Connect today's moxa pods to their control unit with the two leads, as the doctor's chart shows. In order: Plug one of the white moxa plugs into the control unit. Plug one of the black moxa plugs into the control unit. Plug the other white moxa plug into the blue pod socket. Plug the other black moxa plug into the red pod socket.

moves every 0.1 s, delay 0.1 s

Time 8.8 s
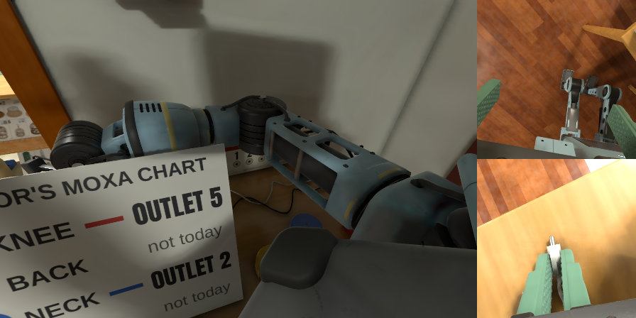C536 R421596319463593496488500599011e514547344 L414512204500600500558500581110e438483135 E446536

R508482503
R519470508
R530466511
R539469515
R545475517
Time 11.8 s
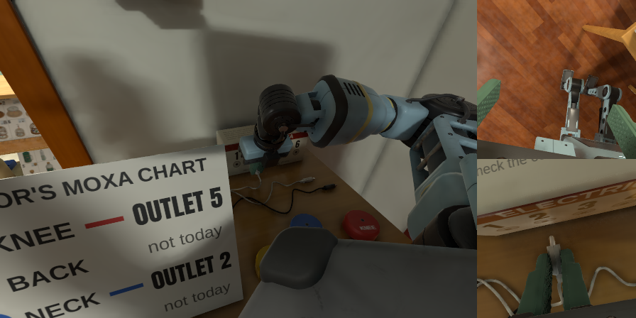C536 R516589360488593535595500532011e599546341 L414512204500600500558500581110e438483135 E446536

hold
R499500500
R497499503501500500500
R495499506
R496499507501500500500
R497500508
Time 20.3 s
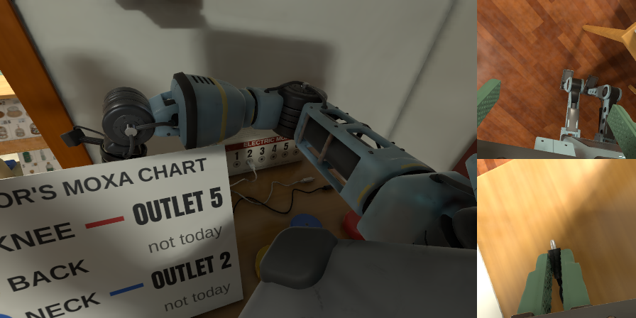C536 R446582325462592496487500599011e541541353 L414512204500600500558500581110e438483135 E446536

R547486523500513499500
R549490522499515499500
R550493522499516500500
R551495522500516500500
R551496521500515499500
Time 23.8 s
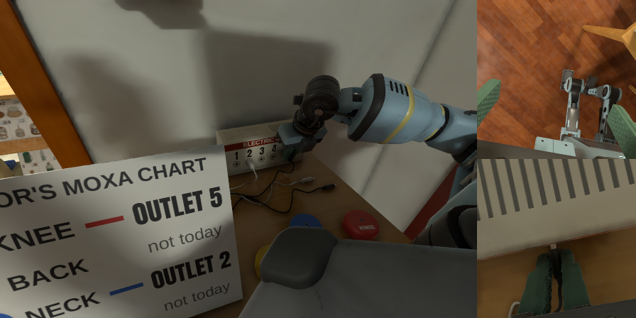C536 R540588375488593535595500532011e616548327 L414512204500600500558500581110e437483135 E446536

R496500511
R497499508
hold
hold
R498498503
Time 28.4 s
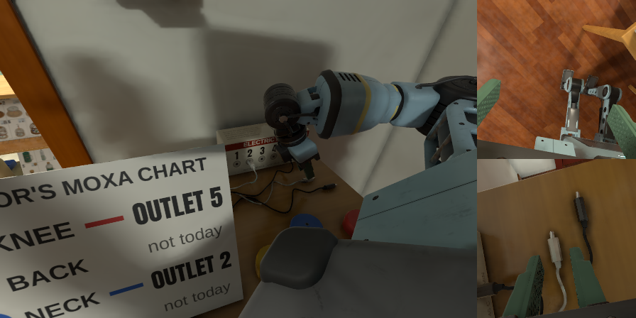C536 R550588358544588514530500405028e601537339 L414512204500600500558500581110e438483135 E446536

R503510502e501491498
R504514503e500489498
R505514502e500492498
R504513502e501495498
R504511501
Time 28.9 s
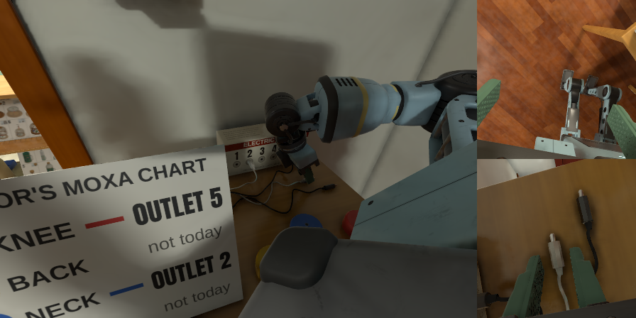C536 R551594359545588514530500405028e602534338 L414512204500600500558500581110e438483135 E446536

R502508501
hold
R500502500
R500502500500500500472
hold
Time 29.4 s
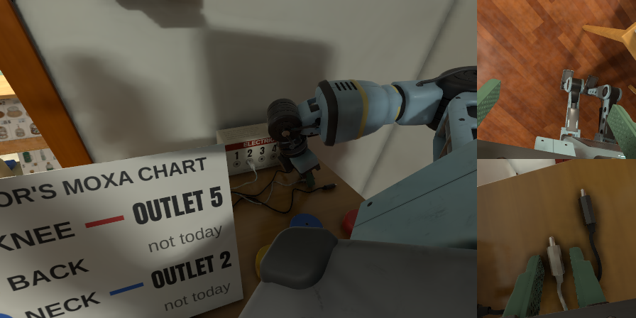C536 R552596359545588514530500405027e602533338 L414512204500600500558500581110e438483135 E446536

hold
hold
hold
hold
R501492499498499502500
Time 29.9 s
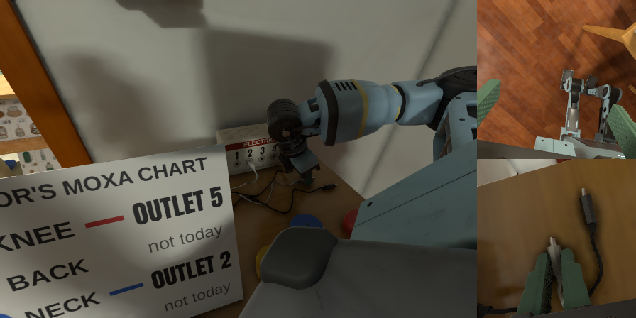C536 R552596359545588514530501405012e602533338 L414512204500600500558500581110e438483135 E446536

R500483498496498504500
R499479496494497509500
R499480495492496513500
R499482494491496515500
R499485493490496515500
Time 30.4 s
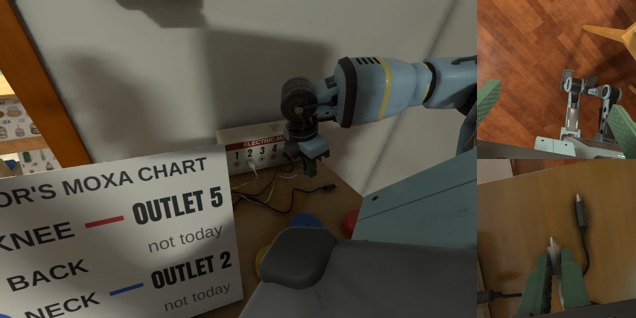C536 R552586357527596506536495407012e608521329 L414512204500600500558500581110e438483135 E446536

R499487491490496515500
R499488491490495515500
R500490490490495515500
R501491489491495515500
R501492488491496515500
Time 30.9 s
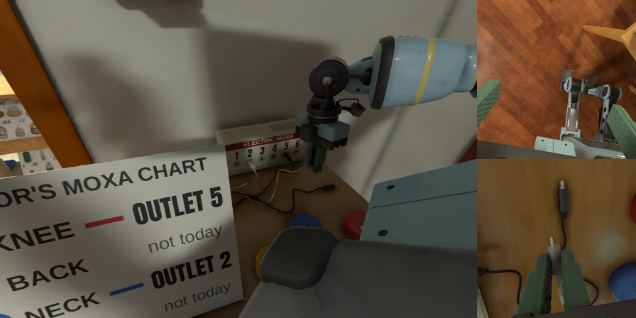C536 R552581351500599489547490412012e617518317 L414512204500600500558500581110e438483135 E446536

R501494488490496514500
R501495488490495514500
R501495487490495515500
R501496486490495515500
R501497487490495514500
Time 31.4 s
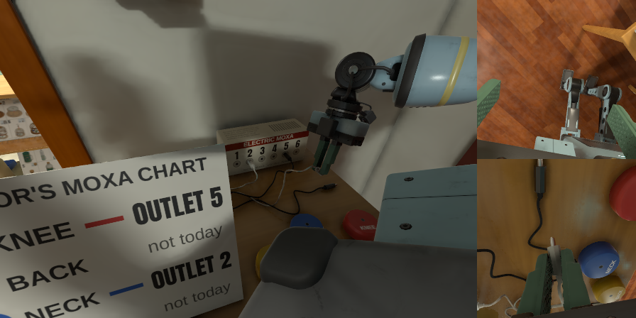C536 R552578344475592470557489419012e623521310 L414512204500600500558500581110e438483135 E446536

R500498487490496514500e509513493
R500499486490496515500
R501500486490495515500
R500500487490495514500
R499500488490495514500
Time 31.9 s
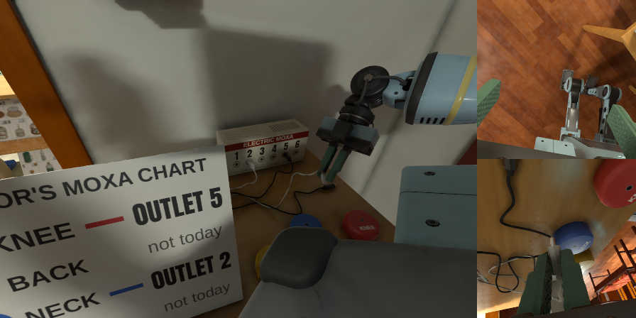C536 R552578337455575451567492426012e627527307 L414512204500600500558500581110e438483135 E446536

R499500488490495514500
R498501488490495515500
R497501489491496514500
R497502490492496512500
R496503490494497509500
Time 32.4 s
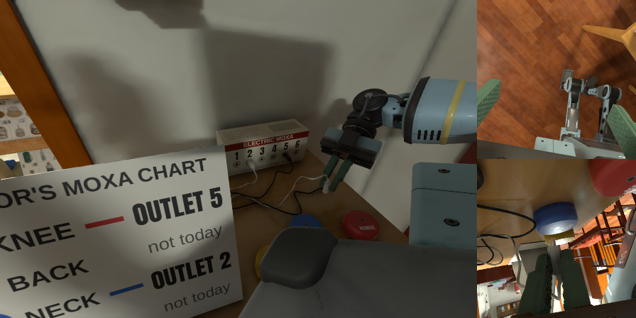C536 R551578331443551436574498433012e628533307 L414512204500600500558500581110e438483135 E446536

R497502494497498505500
hold
R500500500
hold
R499501499
R494502493
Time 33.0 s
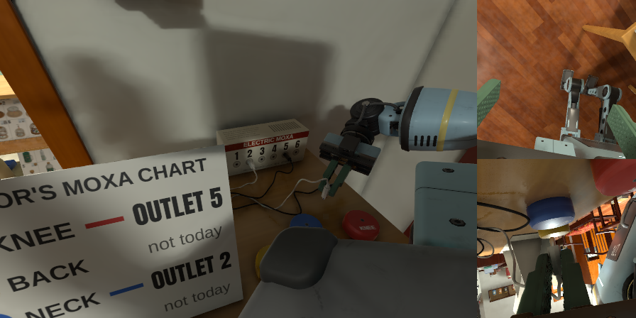C536 R550579329442547433576500435012e628534308 L414512204500600500558500581110e438483135 E446536

R488504486
R483506482e501504499
R482506481
R483506482499500501500
R486507485
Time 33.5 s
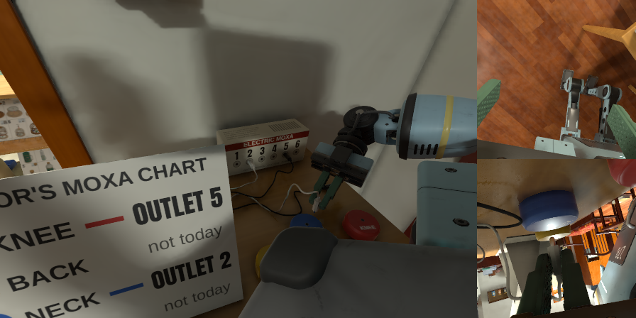C536 R542582320442547433576500435012e628535308 L414512204500600500558500581110e438483135 E446536

R491508491
R497509496
R500509499
R500509500
R500510500
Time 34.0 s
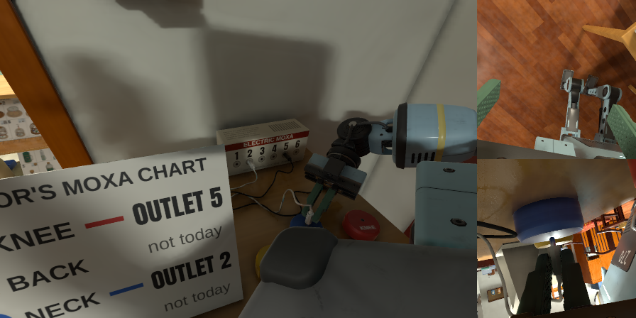C536 R539586318442546433575500434012e627535309 L414512204500600500558500581110e438483135 E446536

R500512499
R500513499
R500512499
R500512499
R500512499502500497500
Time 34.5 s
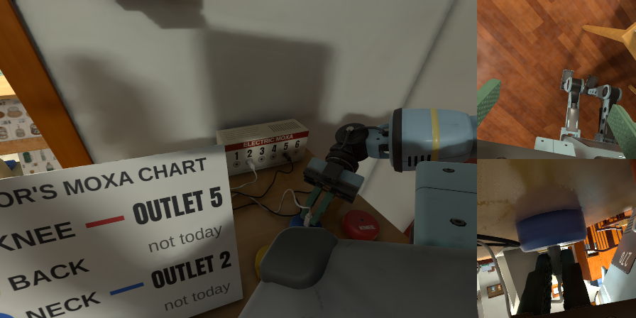C536 R539588318441543432576501434012e627536311 L414512204500600500558500581110e438483135 E446536

hold
hold
R500507499
R500504499
R500503499
hold
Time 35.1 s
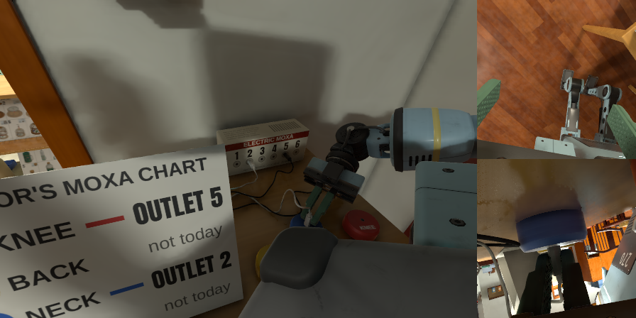C536 R539588318441545433575500434012e627535310 L414512204500600500558500581110e438483135 E446536

hold
R500503499500500499517
hold
hold
hold
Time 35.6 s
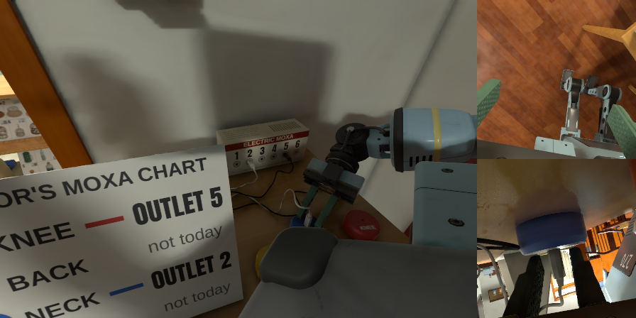C536 R539588318442546433575500434029e627535310 L414512204500600500558500581110e438483135 E446536

R503497504
R509493510
R513490515502501498500
R514489517505502494500
R512490515507503490500e502493493
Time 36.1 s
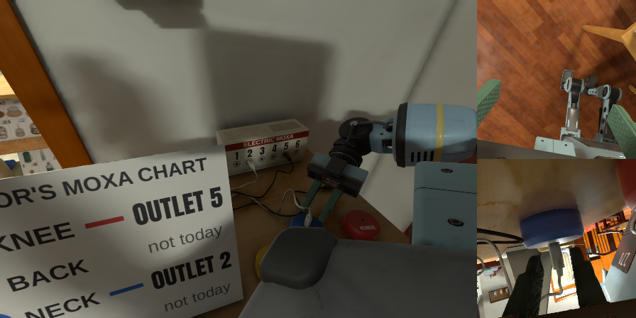C536 R543585322442549435575499433029e628533308 L414512204500600500558500581110e438483135 E446536

R509493513508504487500
R506495511509504486500
R506496510510504485500
R506496511510504485500
R506496511510504485500
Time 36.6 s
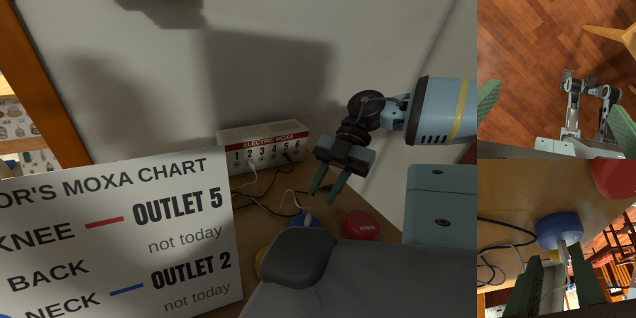C536 R548582329454572449569493428029e627527305 L414512204500600500558500581110e438483135 E446536

R507497512510504486500
R507497512510505486500
R507498512510505486500
R506498513510504485500
R506498513510504485500
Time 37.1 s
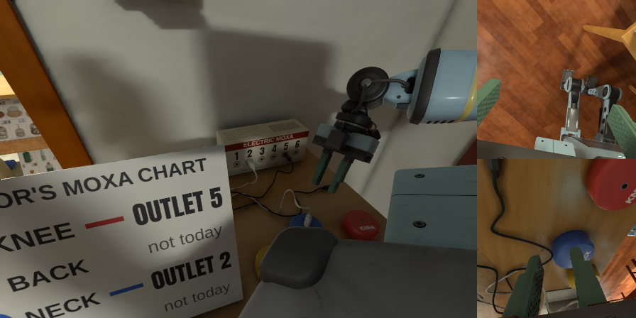C536 R552580335472590467559489420029e625519306 L414512204500600500558500581110e438483135 E446536

R507499512509504486500
R508500512509504486500
R507500512510504485500e491491508
R506501511510504485500
R506502511510505486500
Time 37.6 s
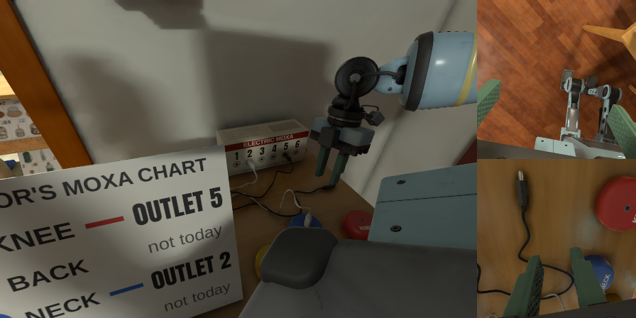C536 R555580342497599486550489414029e620513309 L414512204500600500558500581110e438483135 E446536

R507503511510505486500
R507504510510504485500
R507505509510504485500
R506506508509504485500
R506507508509505485500
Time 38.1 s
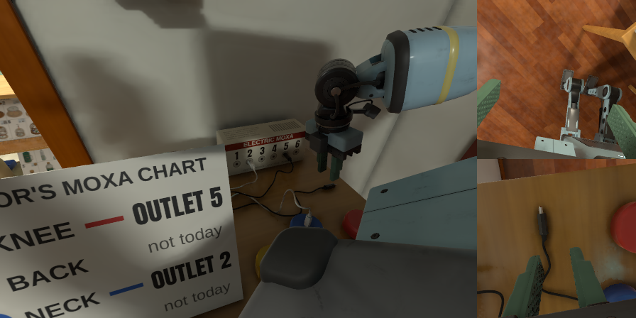C536 R559582348524597504540494408029e612508316 L414512204500600500558500581110e438483135 E446536

R506508507510505486500
R506510505509504487500
R505512503507503490500
R504511502504501494500
R502505501502500497500
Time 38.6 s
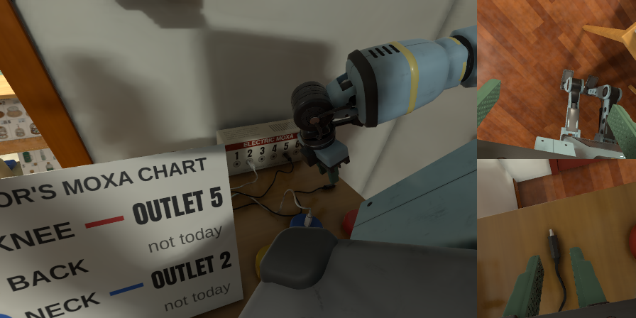C536 R562587351546588515532500405029e605509325 L414512204500600500558500581110e438483135 E446536

hold
hold
hold
R502507502
R504514503500501500500
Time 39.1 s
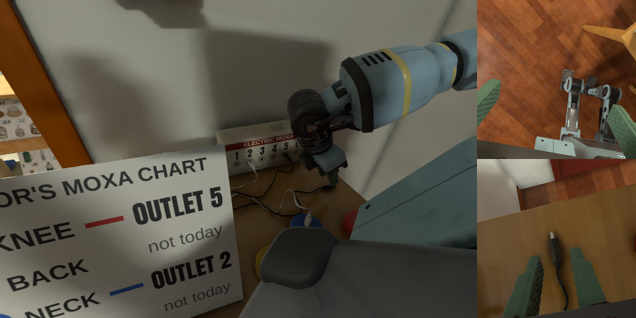C536 R562587351547587516532500405029e604509326 L414512204500600500558500581110e438483135 E446536

R504516503
R504515502
R504513502
R504511501
hold
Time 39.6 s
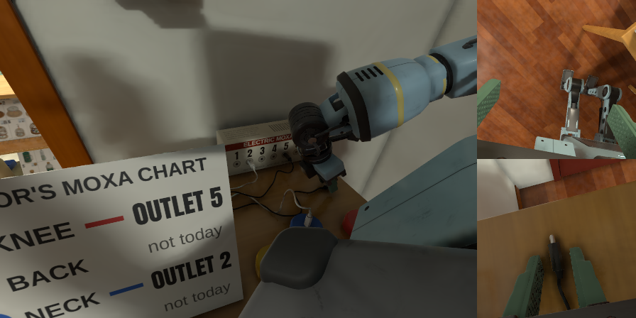C536 R564595352548587516531500405029e604511328 L414512204500600500558500581110e438483135 E446536

R501502500
R501502500499500500471
hold
hold
hold
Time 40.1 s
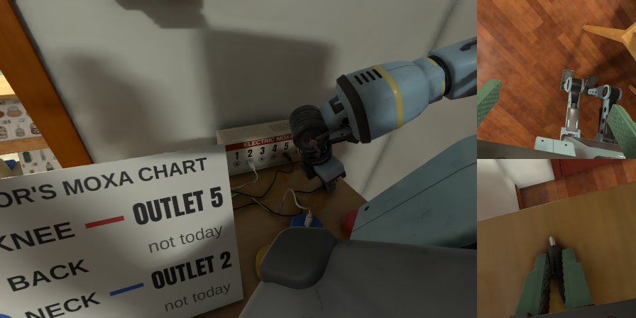C536 R565596353547587516531500405012e604511327 L414512204500600500558500581110e438483135 E446536

R501502498
hold
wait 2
R501492499498500502500
R501483498497499505500
R501479498495497509500
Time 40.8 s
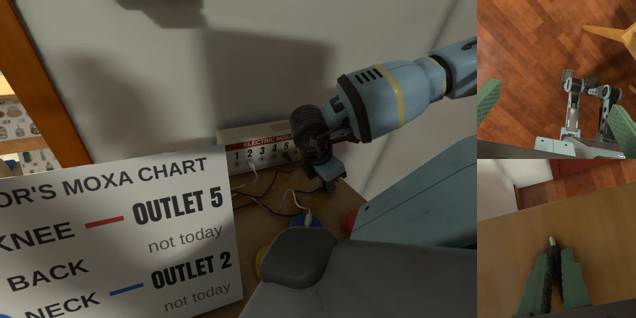C536 R565594352546588514531499405012e606508324 L414512204500600500558500581110e438483135 E446536

R502481497492496512500
R504483497490496514500
R505485496490496515500
R506487495490495515500
R507489495490495515500e520508477
